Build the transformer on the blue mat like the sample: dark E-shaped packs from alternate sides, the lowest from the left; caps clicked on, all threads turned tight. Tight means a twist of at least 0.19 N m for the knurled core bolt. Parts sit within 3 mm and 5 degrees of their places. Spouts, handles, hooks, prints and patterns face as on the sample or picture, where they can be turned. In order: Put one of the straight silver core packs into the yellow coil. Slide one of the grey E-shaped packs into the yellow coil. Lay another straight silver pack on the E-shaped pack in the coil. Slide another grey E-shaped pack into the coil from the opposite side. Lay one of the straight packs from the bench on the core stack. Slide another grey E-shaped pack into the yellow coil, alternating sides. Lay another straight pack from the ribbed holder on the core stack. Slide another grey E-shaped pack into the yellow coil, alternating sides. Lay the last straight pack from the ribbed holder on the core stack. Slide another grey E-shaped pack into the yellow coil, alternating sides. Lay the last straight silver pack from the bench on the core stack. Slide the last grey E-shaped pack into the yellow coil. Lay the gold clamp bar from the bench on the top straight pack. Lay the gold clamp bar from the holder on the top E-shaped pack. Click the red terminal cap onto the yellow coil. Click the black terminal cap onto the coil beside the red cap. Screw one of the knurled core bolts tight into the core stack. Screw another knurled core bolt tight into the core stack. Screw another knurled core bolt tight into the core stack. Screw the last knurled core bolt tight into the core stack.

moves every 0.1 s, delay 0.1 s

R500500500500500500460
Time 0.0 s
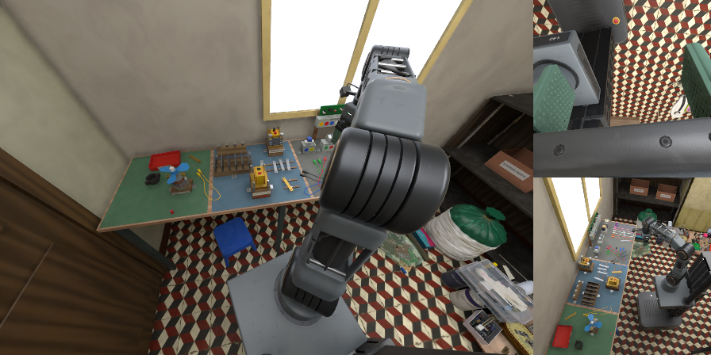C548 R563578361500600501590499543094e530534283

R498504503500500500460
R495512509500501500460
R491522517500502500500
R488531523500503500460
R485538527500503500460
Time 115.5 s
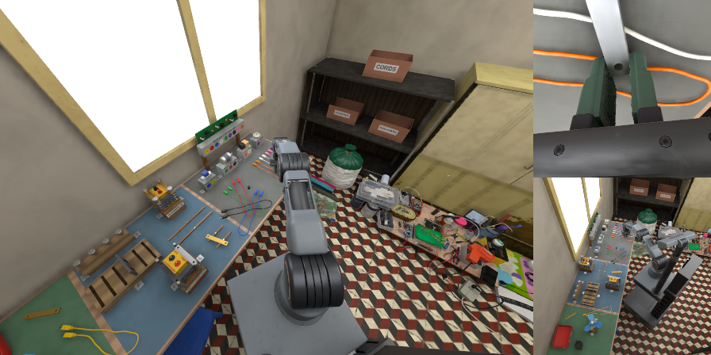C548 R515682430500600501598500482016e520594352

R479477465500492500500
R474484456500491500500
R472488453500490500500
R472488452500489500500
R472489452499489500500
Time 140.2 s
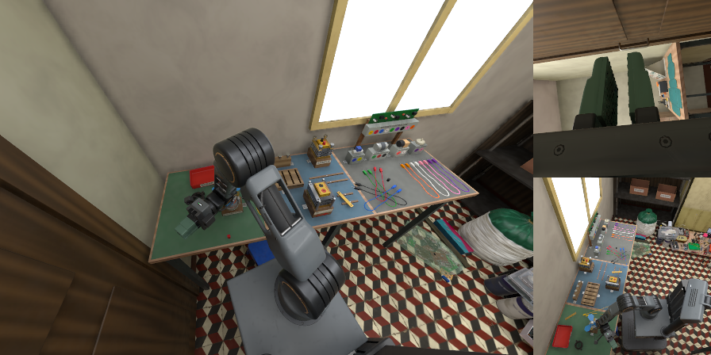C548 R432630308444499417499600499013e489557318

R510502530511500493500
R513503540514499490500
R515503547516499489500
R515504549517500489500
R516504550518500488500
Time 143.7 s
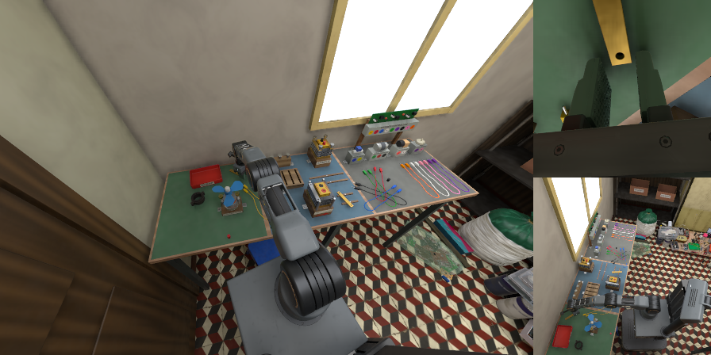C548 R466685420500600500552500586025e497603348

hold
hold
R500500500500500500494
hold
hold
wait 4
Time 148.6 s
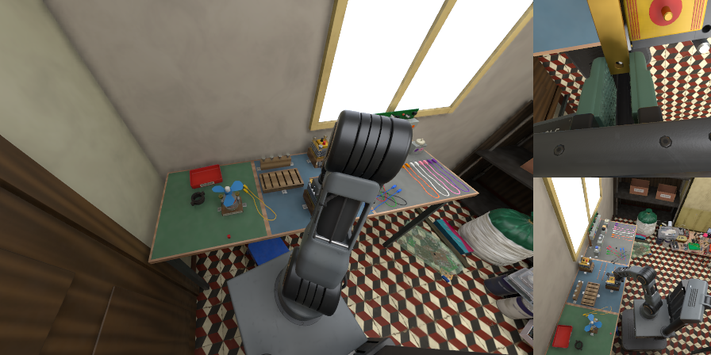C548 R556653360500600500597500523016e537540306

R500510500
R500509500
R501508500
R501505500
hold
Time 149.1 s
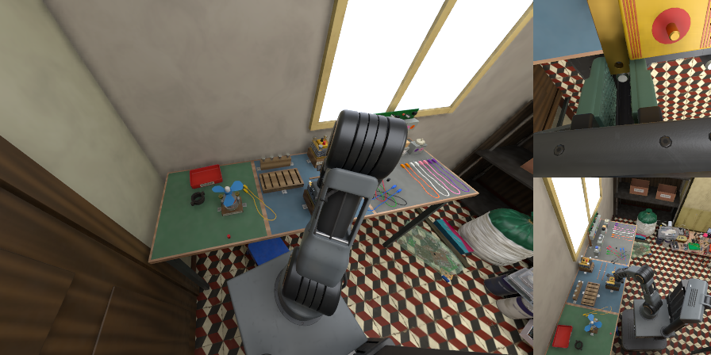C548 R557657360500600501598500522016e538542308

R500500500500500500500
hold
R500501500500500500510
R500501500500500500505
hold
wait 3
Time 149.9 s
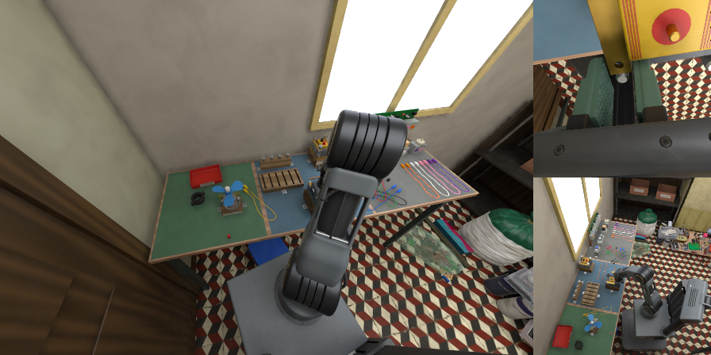C548 R557657360500600501597500522021e538542309

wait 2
R500492500500500500511
R502484501
R509477502500499500500
R519477504500497500500
R533485507500495500500
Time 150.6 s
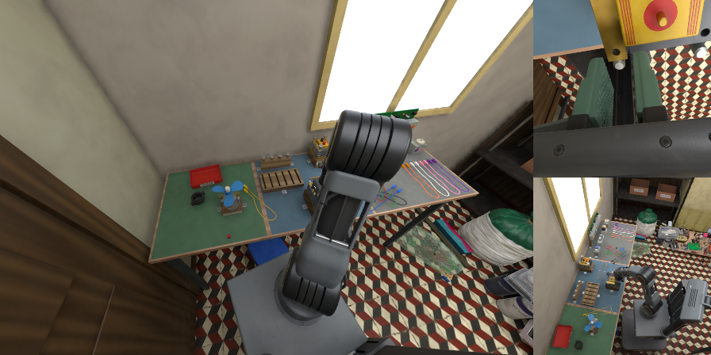C548 R558651360500600501597499523021e538540305

R543496509500493500500
R548505510499493500500
R547511509499493500500
R543521508500493500500
R539529508500494500500
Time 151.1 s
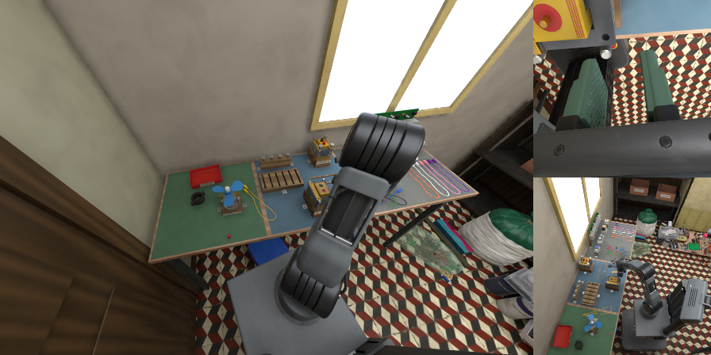C548 R582650365500600501594500535032e550546312

R536534508500495499500
R534535507501495499500
R532534506501495499500
R529531506500496499500
R522524505500497500500
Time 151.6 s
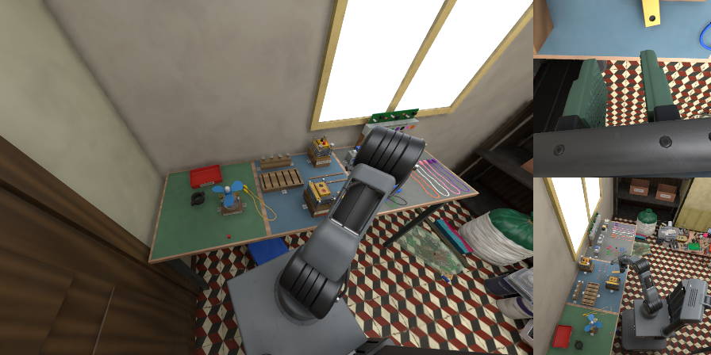C548 R599666369500600501590500543032e561558320

R514516503500498500500
R507507501
R502502501
hold
R499500500
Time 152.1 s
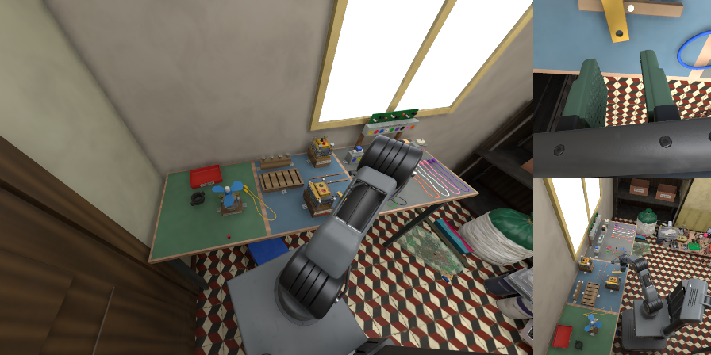C548 R606674371500600500589500546032e567565324

hold
hold
R500507500500499500494
R500515500
R500521500
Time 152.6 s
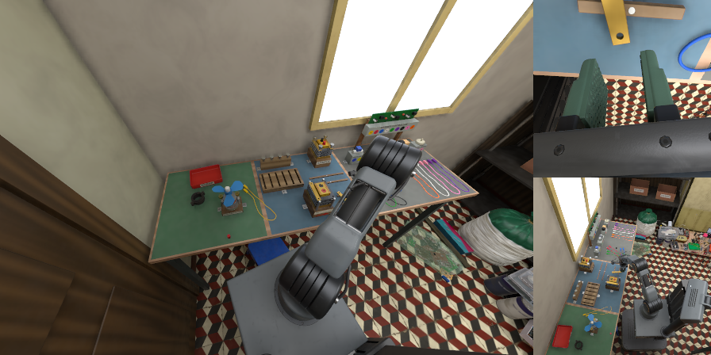C548 R606676371500600501588500547032e567565324

R500521500500500499500
R500518500
R500513500
R499507500
hold
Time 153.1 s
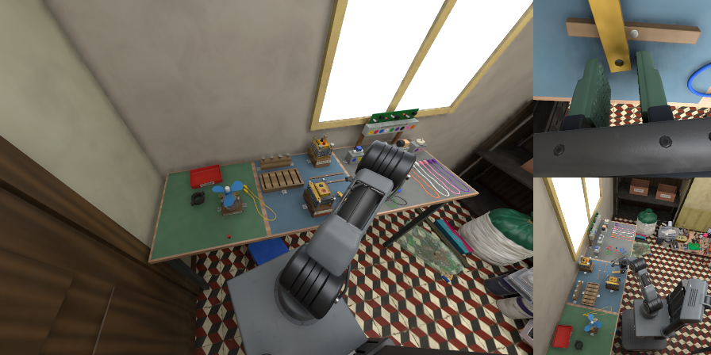C548 R606685370501600500588499547026e569571327

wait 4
R500500500500500500494
hold
hold
hold
R500500500500500500494
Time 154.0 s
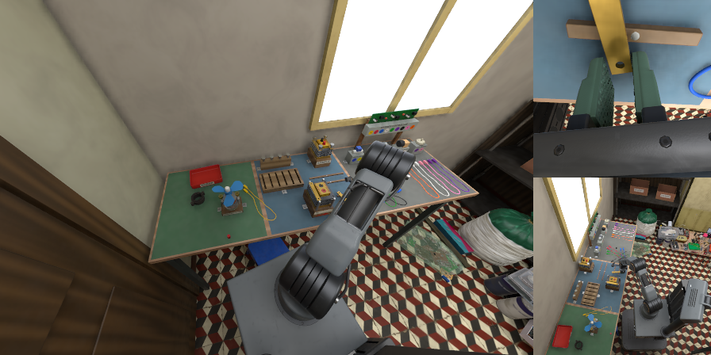C548 R605685371501600500588499547020e569571327

hold
R500500500500500500494
hold
R500500500500500500494
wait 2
R500491500
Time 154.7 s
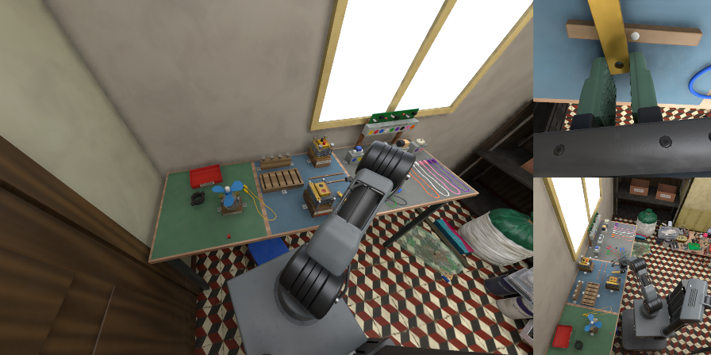C548 R606685371501600500588499547016e569571327

R499481500
R493469499500501500500
R485462497500503500500
R475459495500506500500
R467461493500508500500
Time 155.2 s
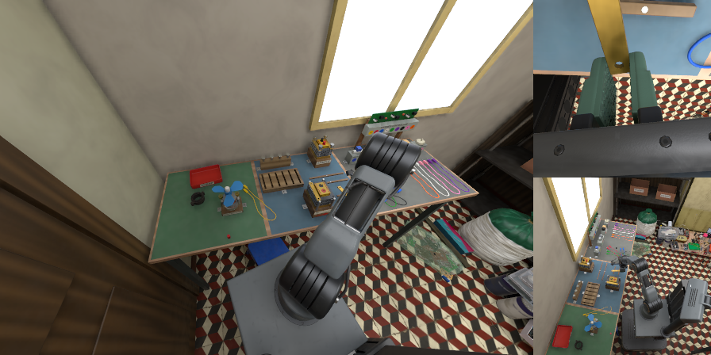C548 R601671370501600501590499544016e565563323

R463462493500508501500
R462463493500509501500
R461469493500509501500
R461478493500509500500
R468488494499507500500
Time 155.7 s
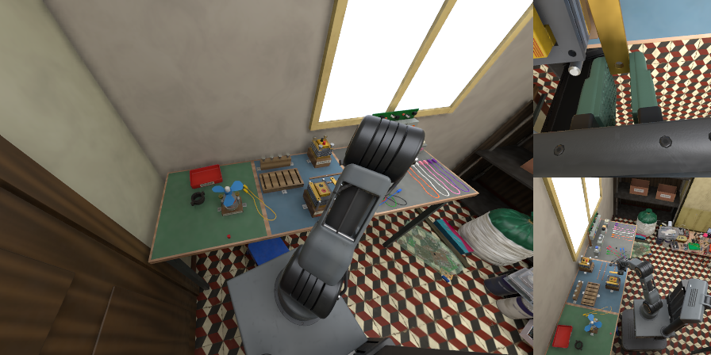C548 R581652366501600501596499529016e550547313

R478496496499505501500
R489500498500503501500
hold
hold
hold
hold
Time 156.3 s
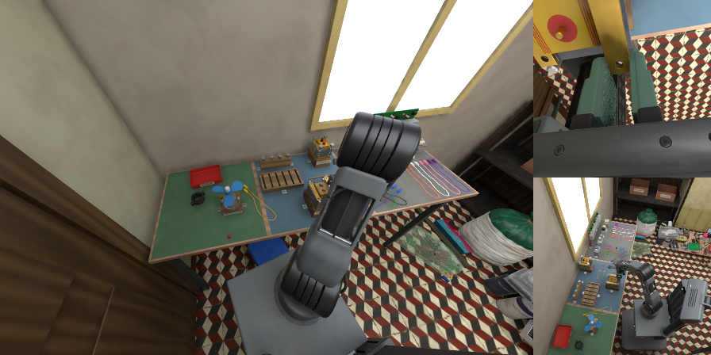C548 R573651364501600501597499523016e544543309

R500504500
R500509500
R500511500
R500510500
R499509500
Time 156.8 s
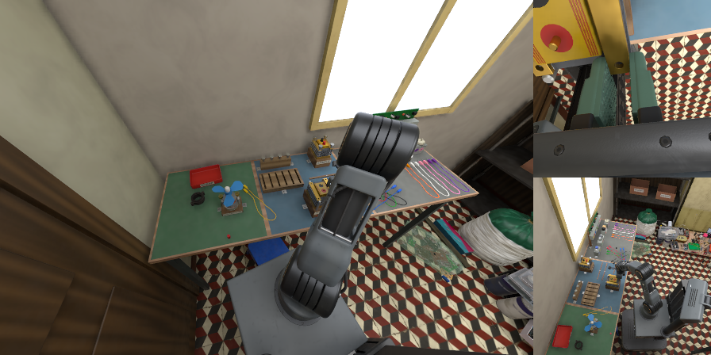C548 R573654364501600500597499523016e545544311

R499508500
R499505500
hold
hold
R500501500500500500510
R500501500500500500505
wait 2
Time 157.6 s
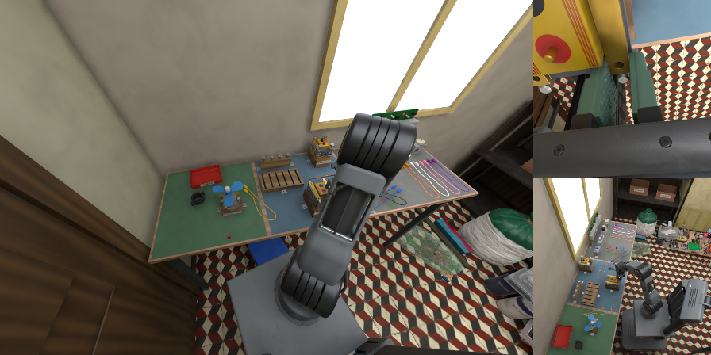C548 R573657364501600501597499523016e546545312

hold
hold
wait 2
R500491500500500500509
R498482499
R488477496
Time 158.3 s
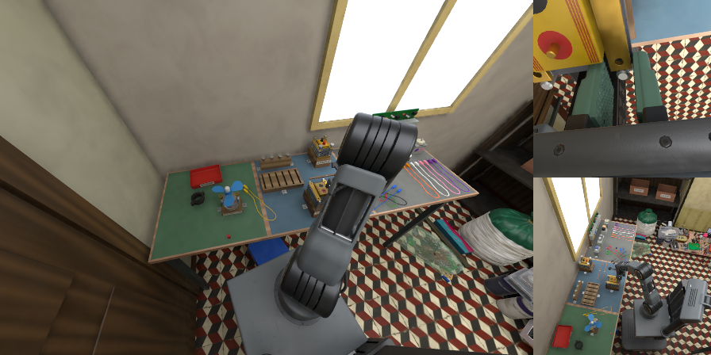C548 R573655364500600501597499523021e545545311

R476479493
R463488489
R454499486
R450507485
R450510485
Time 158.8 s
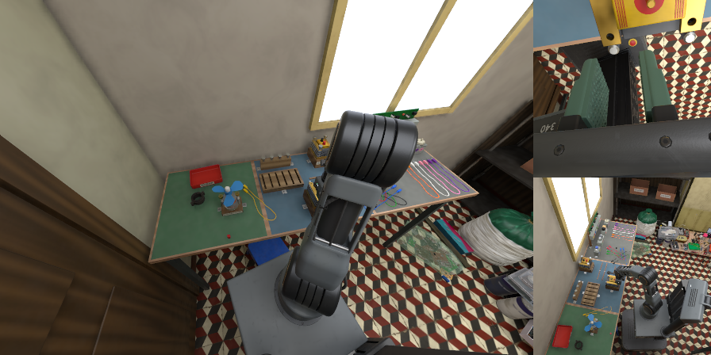C548 R553649358501600501597499523030e535538301

R450512485
R450514486
R450515486
R451515485
R451514485
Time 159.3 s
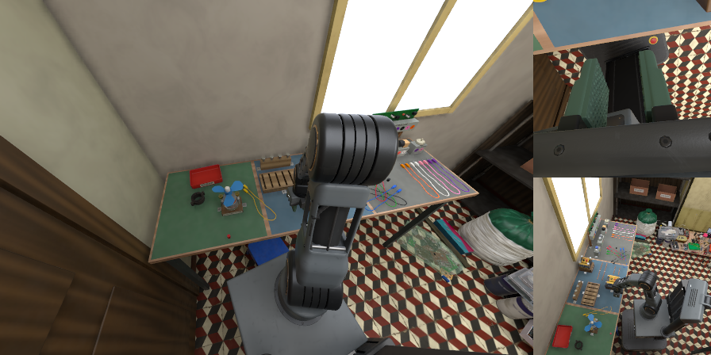C548 R529655350501600501597499523030e528537300

R450514485
R450515486
R450515486
R450515485
R450515485
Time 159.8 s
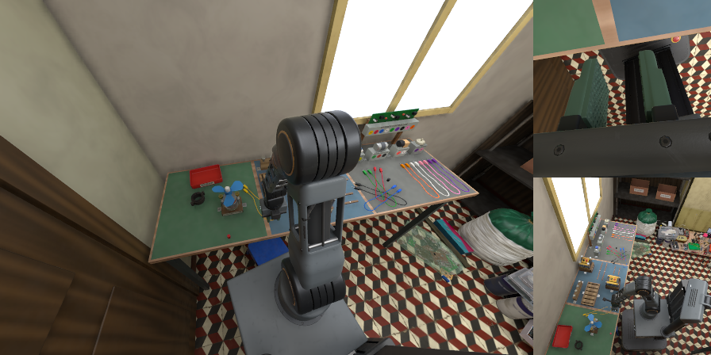C548 R500664341501600501597499523030e515539303

R450515486
R450515486
R450515486
R451514486
R453514486
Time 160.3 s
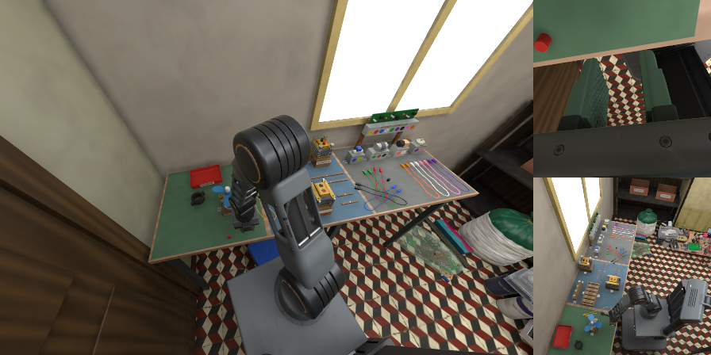C548 R477671333501600501597499523030e502544306

R456513487
R466510490
R477507494
R489504497
hold
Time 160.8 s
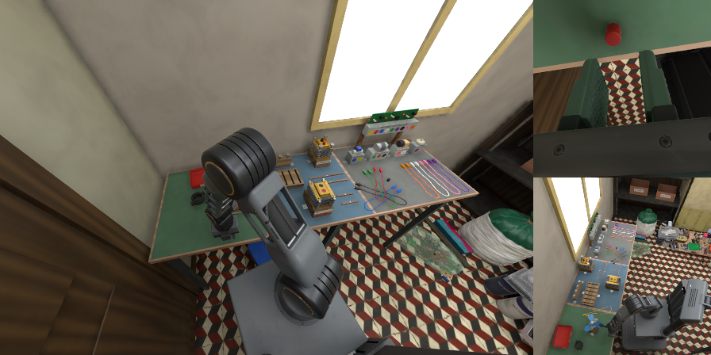C548 R459676328500600501597500523030e488550305

R499500500
hold
R500501501500500500494
R499506504
R498512507
R497517509
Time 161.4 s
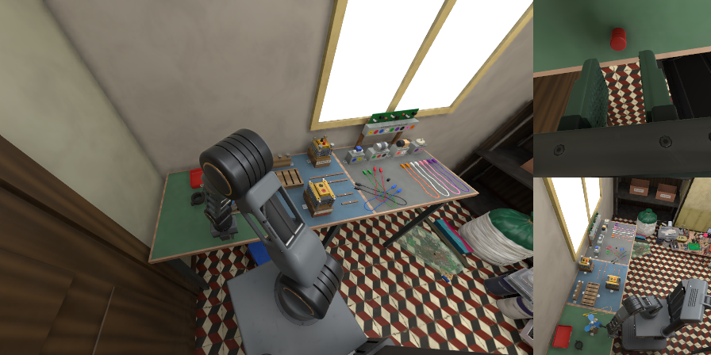C548 R459678329500600500597500523026e488551306

R498519508500500501497
R499517505
R500513501
hold
R500502500
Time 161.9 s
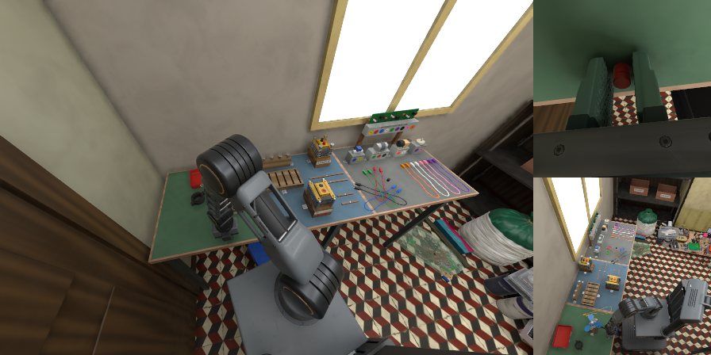C548 R458686331499600500597501523021e483557311

hold
hold
R500500500500500500479
hold
hold
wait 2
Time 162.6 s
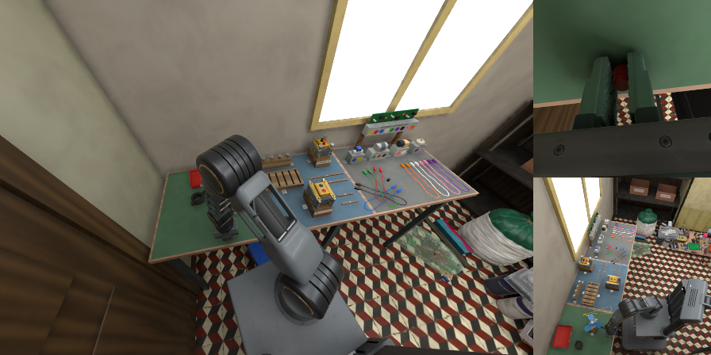C548 R458686331499600500597501523013e482558312

hold
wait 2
R500490500
R503480501
R513470504
R525465508
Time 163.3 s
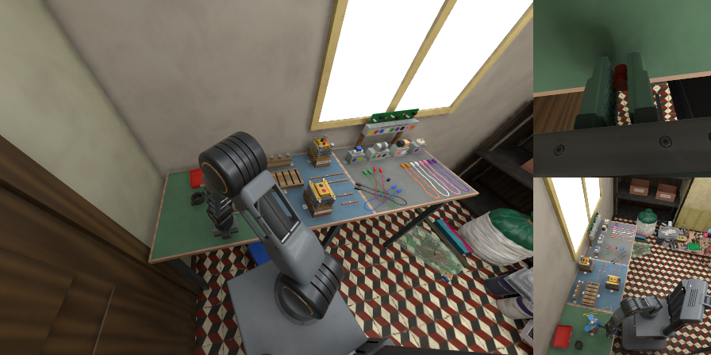C548 R459681332499600501597501523012e485554310

R535466512
R542470515
R546477517
R549482517
R551486517
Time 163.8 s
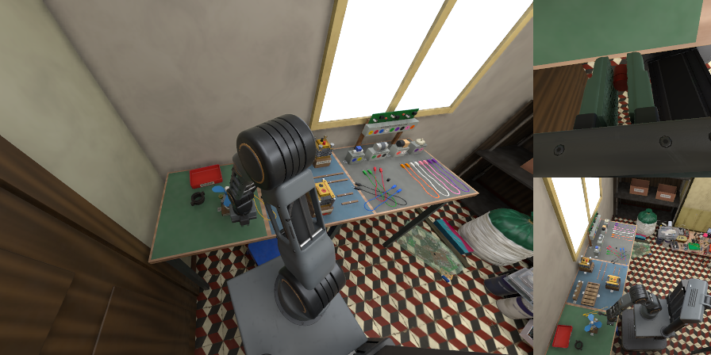C548 R479665339498600500597501523012e504543305

R551487518
R551488518
R551488518
R551488518
R551488519
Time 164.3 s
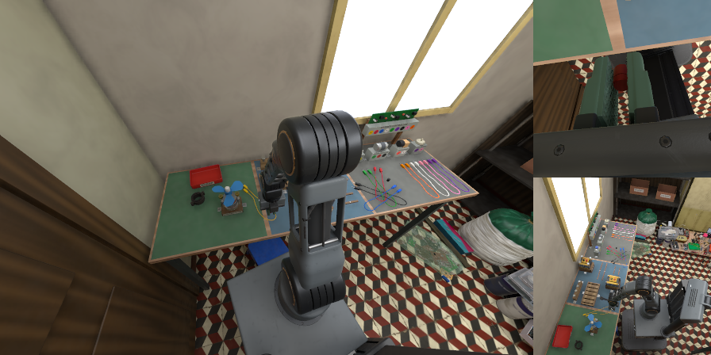C548 R506658349499600500597501523012e518538302

R552488519
R552488518
R552488518
R551488519
R551488519
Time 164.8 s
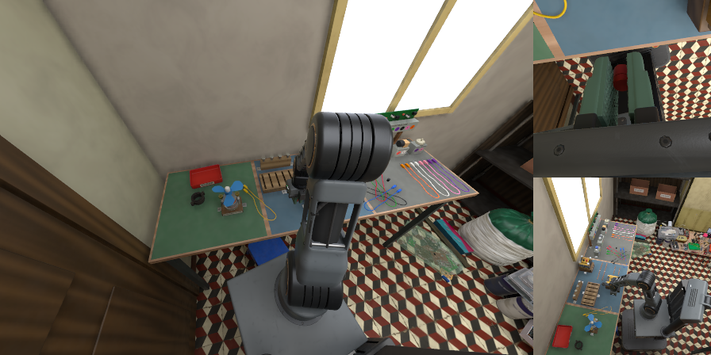C548 R533651359499600501597501523012e528538302

R551488518
R550489518
R546492517
R535498513
R524503508
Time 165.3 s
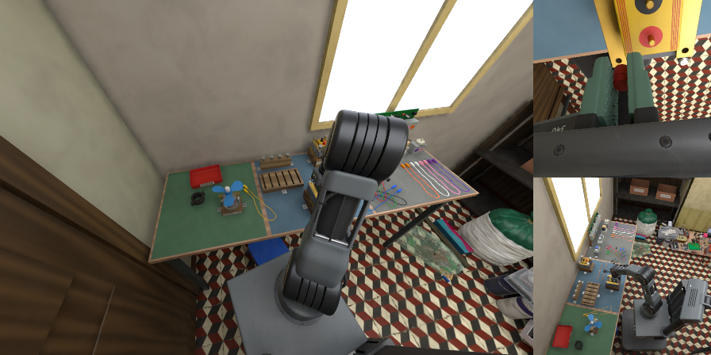C548 R560646369499600500597501523012e538541307

R512503504
R504501502
hold
hold
hold
R499506504
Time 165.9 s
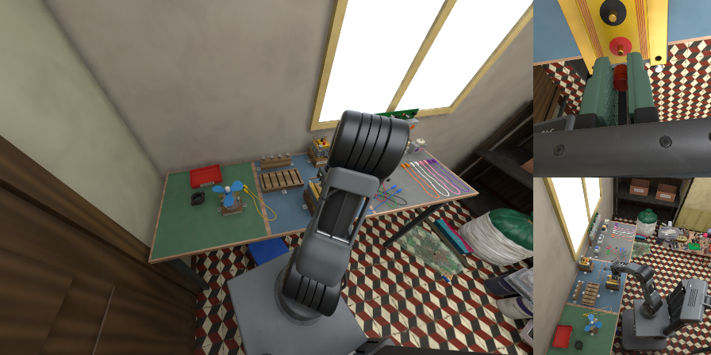C548 R563646370500600501597500523012e539542309

R498511507500501500500
R499512506
R500509502
hold
R500501500
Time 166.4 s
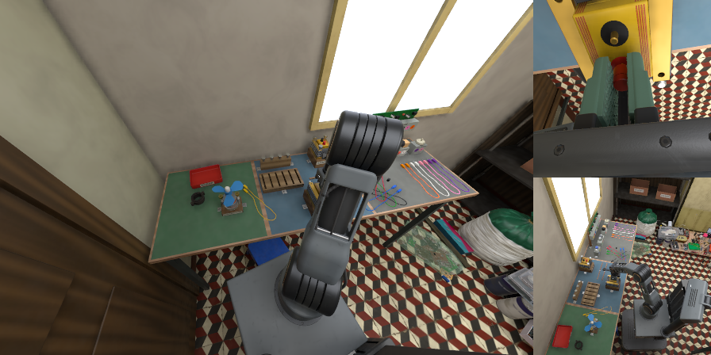C548 R562651372500600500598500522012e540544313

hold
hold
R500505500
R500510500
R500512500
R500516500
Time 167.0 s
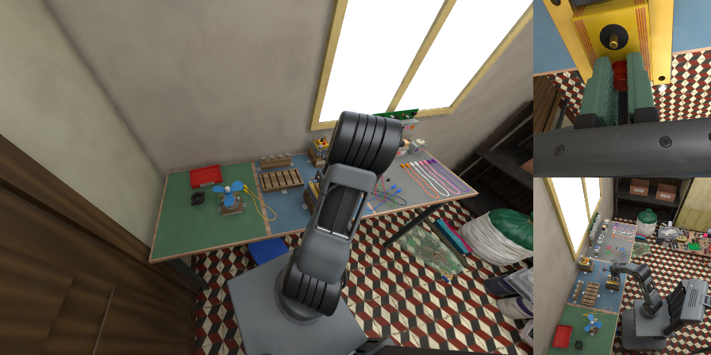C548 R563652372500600501598500522012e541545314

R500517500
hold
hold
R500512500
R500507500
R500503500
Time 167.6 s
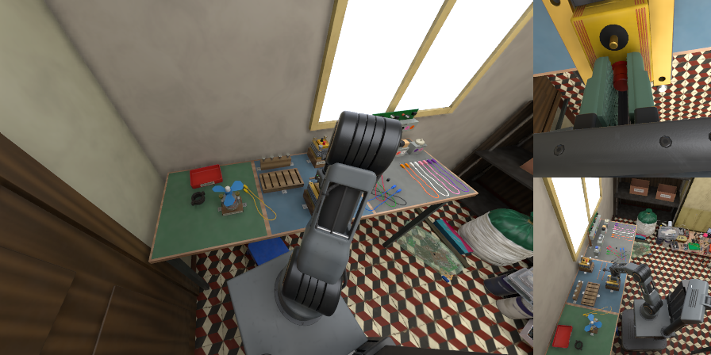C548 R563652372500600501598500522012e541545314

R500500500
hold
R500499500
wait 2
R500499500500500499510
R500499500500500499507
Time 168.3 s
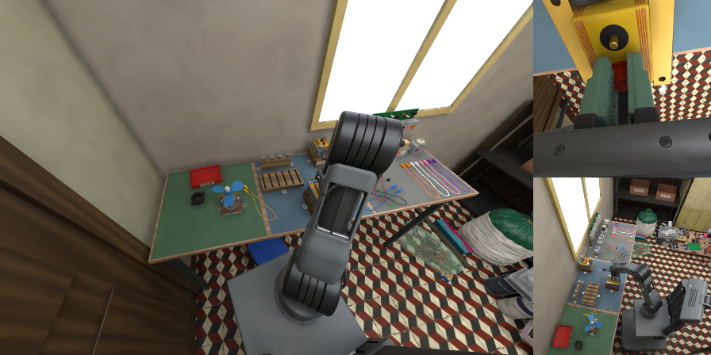C548 R562652372500600501598500522012e541544313

hold
hold
hold
hold
hold
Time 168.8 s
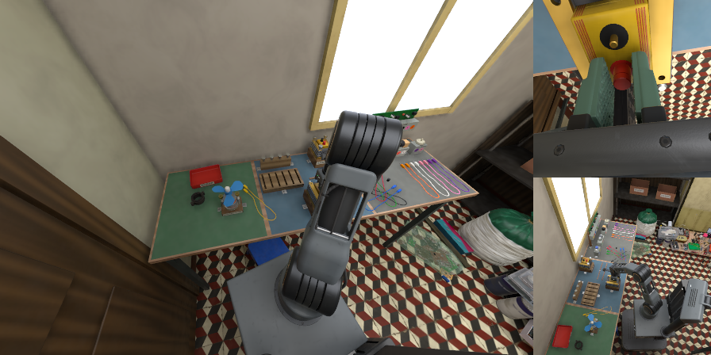C548 R562652372501600501598499522019e540544313

hold
R500495500
R500489500
R500483500500499501500
R500480500
R500482500
R500487500
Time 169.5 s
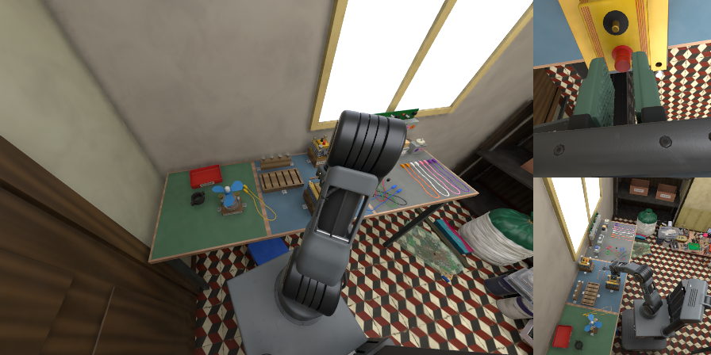C548 R562645372500600501597500523019e539542310

R500493500
hold
R500500500
hold
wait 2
B497500499
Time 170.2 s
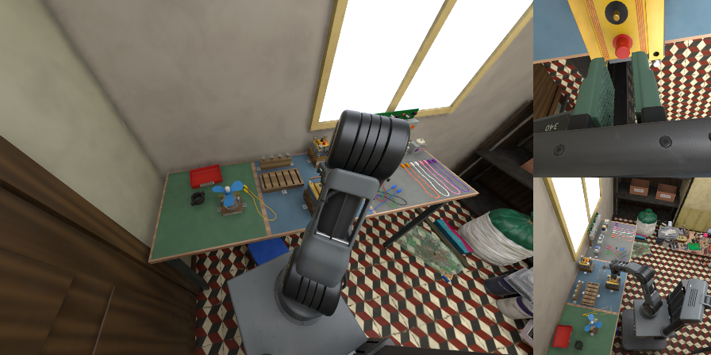C548 R562642372500600501597500523019e539541308

B489500497
B476500493
B463500490
B453501486
B445501484
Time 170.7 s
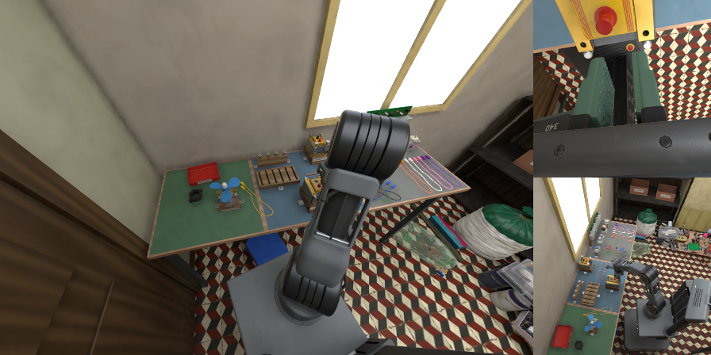C548 R562642372500600500597500523019e539541307

B439501483
B435501484
B435501483
B437501483
B441501485
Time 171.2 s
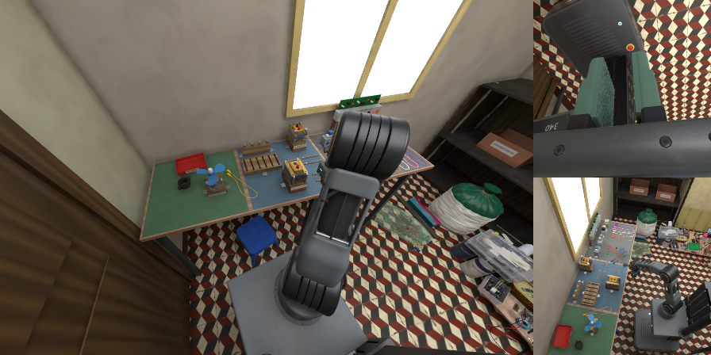C548 R562642372500600501597500523019e538541308

B448501486
B458500489
B469500492
B481500495
hold
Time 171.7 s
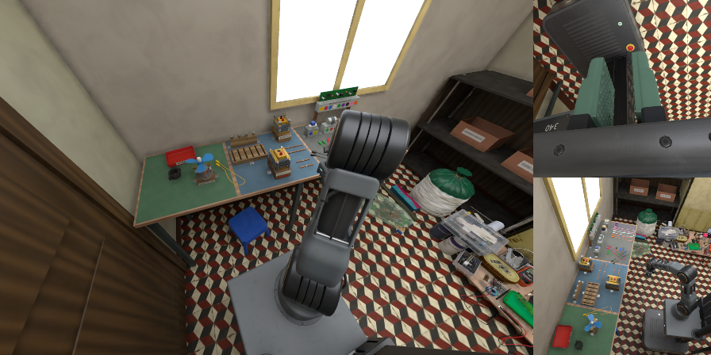C548 R562641372500600501597500523019e538541308

B499500500
B499500500
B497500500
B497500499
B496500499
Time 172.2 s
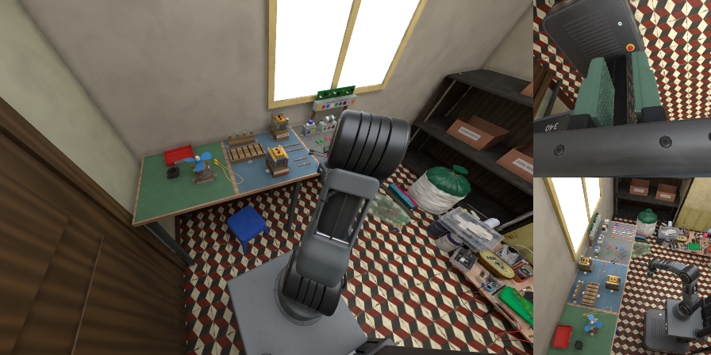C548 R562642372500600501597500523019e539541308

B495500498
B494500498
B493500498
B492500498
B492500498
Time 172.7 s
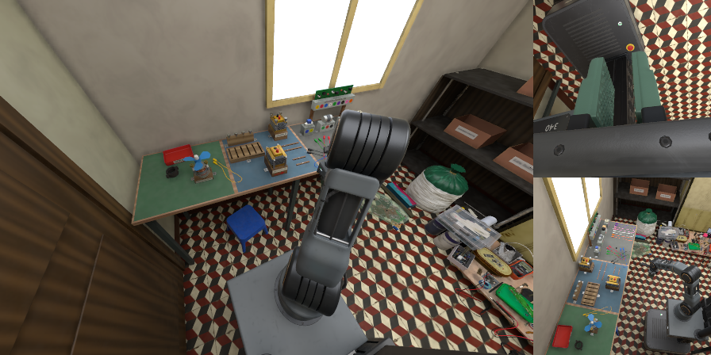C548 R562642372500600501597500523019e539541307

B491500497
B491500497
B490500497
B490500497
B489500497
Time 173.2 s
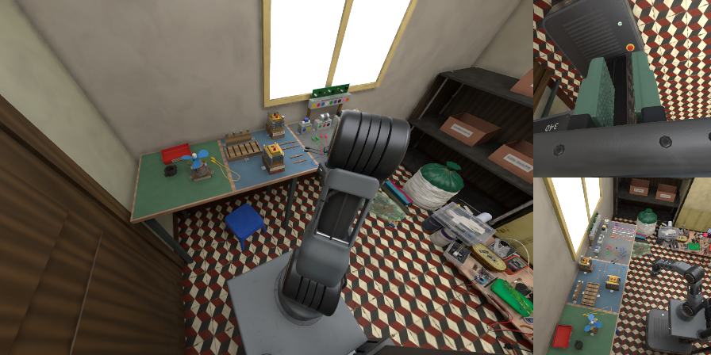C548 R562642372500600501597500523019e539541308

B489500497
B489500497
B489500497
B489500497
B489500497
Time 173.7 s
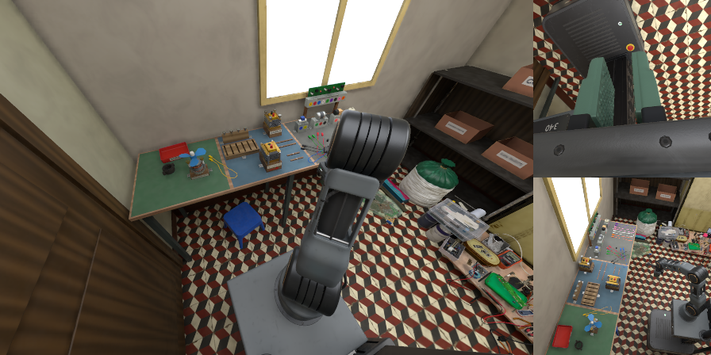C548 R562642372500600501597500523019e539541308

B489500497
B490500497
B490500497
B490500498
B491500498
